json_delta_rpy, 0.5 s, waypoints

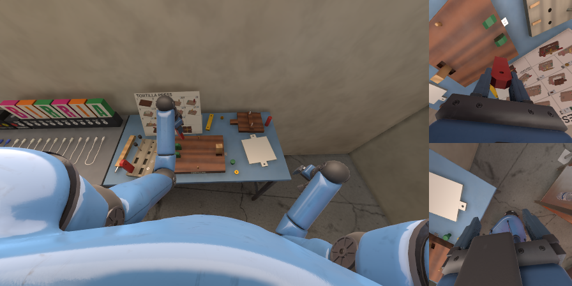R 382 -381 200, 21 -11 -97, -64 -77 -5, 94. L 569 298 222, 18 3 -98, 54 83 12, 39. Base. Camera 99 11 870, 53 8 -84, 16 -99 0

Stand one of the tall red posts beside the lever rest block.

{"right": {"position": {"x": -0.2, "y": 0.0, "z": 0.1}}, "left": {"position": {"x": 29.6, "y": -185.9, "z": -28.0}, "rotation": {"roll": -2.4, "pitch": 9.5, "yaw": 32.6}, "grip": 0.32}, "base": {"forward": -0.1, "left": 0.1, "turn_left": 0.0}}
